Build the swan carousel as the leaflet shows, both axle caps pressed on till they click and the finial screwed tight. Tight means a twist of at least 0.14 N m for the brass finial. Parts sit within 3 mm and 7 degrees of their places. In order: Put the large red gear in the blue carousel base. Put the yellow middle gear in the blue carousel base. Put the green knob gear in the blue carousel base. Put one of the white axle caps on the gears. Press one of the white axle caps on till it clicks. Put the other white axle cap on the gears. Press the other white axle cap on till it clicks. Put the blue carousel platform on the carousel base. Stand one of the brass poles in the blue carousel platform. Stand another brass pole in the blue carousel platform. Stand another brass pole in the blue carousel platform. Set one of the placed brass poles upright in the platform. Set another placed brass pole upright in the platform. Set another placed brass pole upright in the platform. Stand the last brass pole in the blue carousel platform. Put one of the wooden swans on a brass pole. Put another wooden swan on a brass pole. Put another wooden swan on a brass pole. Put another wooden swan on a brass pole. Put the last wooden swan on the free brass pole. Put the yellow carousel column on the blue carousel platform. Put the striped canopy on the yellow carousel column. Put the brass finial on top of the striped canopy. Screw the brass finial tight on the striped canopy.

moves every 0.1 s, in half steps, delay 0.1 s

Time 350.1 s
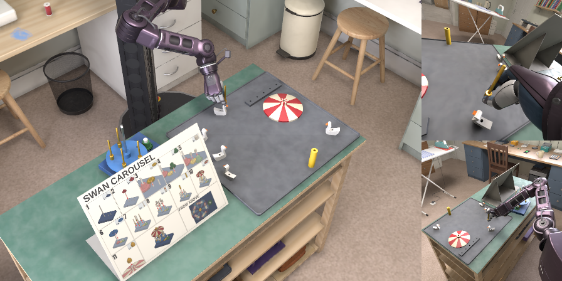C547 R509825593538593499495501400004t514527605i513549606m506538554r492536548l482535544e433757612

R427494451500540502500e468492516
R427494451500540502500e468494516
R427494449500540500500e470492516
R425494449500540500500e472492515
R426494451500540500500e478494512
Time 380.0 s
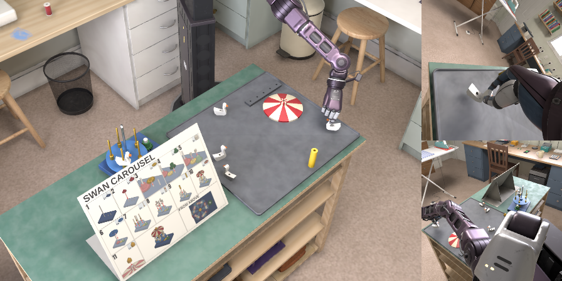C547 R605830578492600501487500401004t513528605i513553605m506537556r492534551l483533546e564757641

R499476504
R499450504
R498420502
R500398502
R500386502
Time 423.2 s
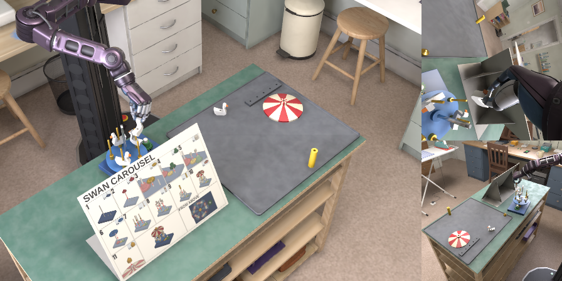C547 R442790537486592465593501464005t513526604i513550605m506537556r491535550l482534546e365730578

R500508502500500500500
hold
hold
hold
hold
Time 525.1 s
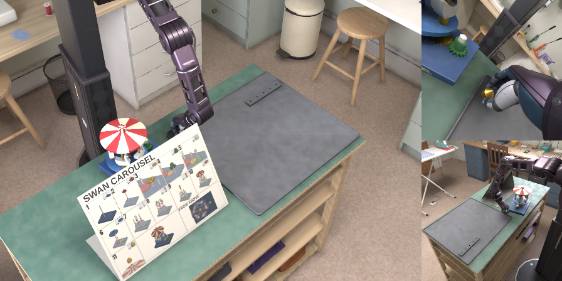C547 R472840566500600500433500574017t513524604i520554605m505553605r491535549l482534545e472735569

R501476504
R505454505
R509426506500498500500
R514408508500496500500
R516396509500494500500
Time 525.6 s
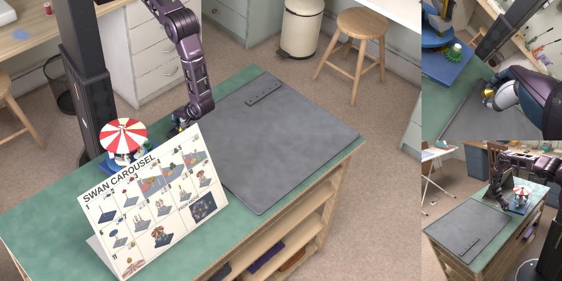C547 R474829566500600500432500573017t513524604i520554605m505553605r491535549l482534545e477726570

R518394509500494500500
R520392508502494500500
R518396509502494502500
R518396509e521422547
R518398509500496502500
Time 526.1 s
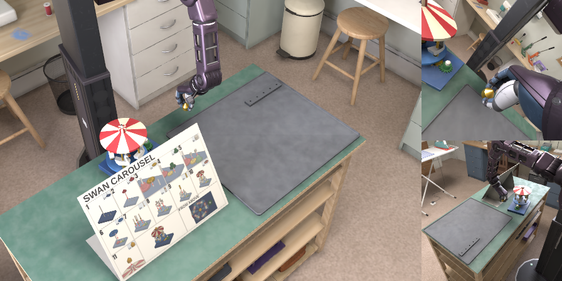C547 R478803568501600500428500570017t513524604i520554605m505553605r491535549l482534545e487702581

R518408509500496500500
R518426509
R511456506
hold
hold
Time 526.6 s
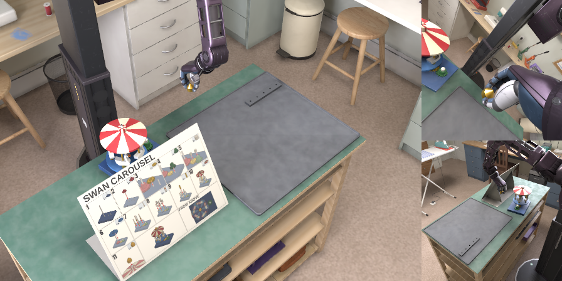C547 R482785570501600500427500568017t513524604i520554605m505553605r491535549l482534545e489687590

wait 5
R498500502
hold
hold
hold
R498498502 B500500496
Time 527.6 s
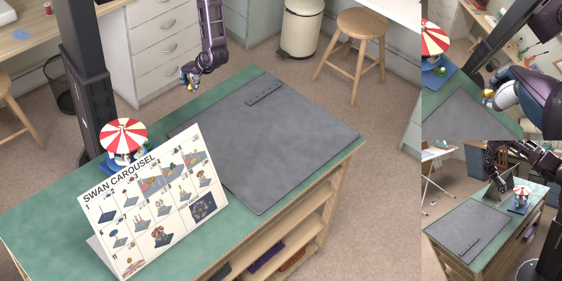C547 R482785569501600501427500568017t513524604i520554605m505553605r491535549l482534545e489687590

B498499485
R498498502 B496499470
B494498456
B492498443
Rt500506499 B491498434
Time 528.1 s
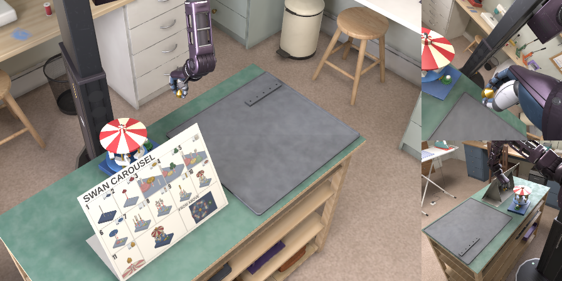C547 R471785560500600500434500575017t513524604i520554605m505553605r491535549l482534545e481687582

Rt500504499i500496499m500498499 B491498430
Rr500500501 B491497431
Rt500505499i500497499l501500501 B491497435
Rt501506499 B492498443
Rt501507498i499497499 B494499454
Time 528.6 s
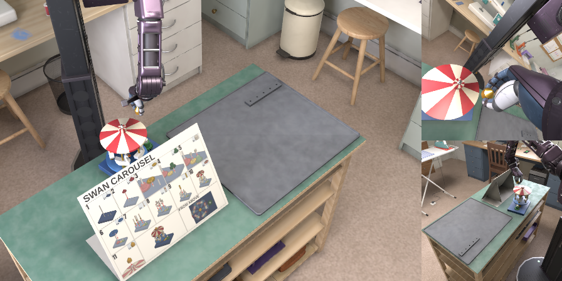C547 R440785542501600500456500590018t512523604i521554605m505553605r491535550l482534545e455687560

Rt501508498i499496499m500497499r500500499l500500499 B496499468
B498499484
Rt500506499
Rt500504499i499497499m499498499
Rt500505499
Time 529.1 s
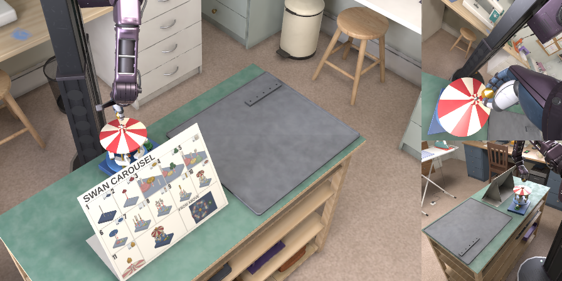C547 R429785538501600500463500593017t513524604i520554605m506553605r491535549l482534544e443686554

Rm500498500r500500501l500500501
Rm500499500
hold
hold
R498514502
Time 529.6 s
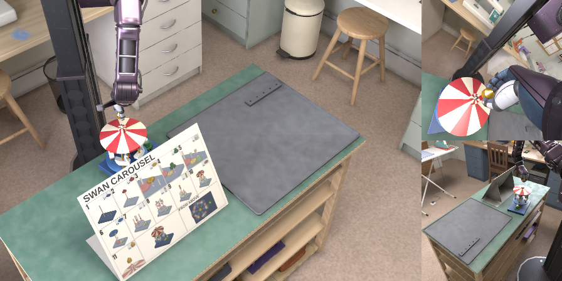C547 R429785538501600500463500593018t512524604i520554605m505553605r491535550l482534545e443687554

R496530501
R496534501
R496526501
R498516502
R501508504
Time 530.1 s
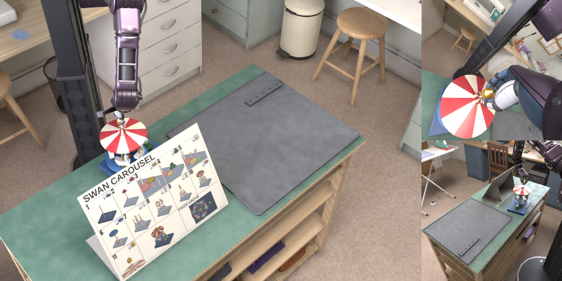C547 R428792538501600501463500593018t512524604i520554605m505553605r491535550l482534545e443691551

hold
hold
hold
R500504502
R500508502
R500508502
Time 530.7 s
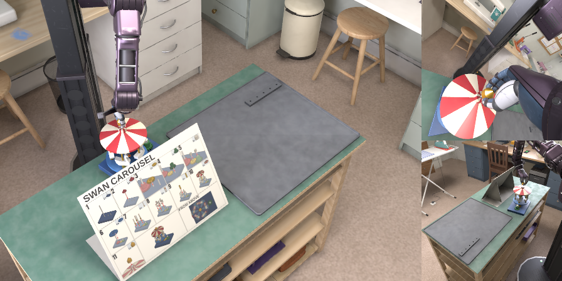C547 R428793538501600500463500593018t512524604i520554605m505553605r491535550l482534545e442692551

R500506502
R500506502
R498506502
R498504502
hold
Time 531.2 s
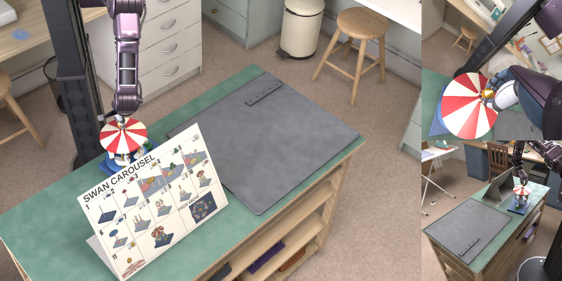C547 R428795538501600500463500593018t512524604i520554605m505553605r491535550l482534545e442694550

hold
hold
R501502504
R501506504
hold
hold
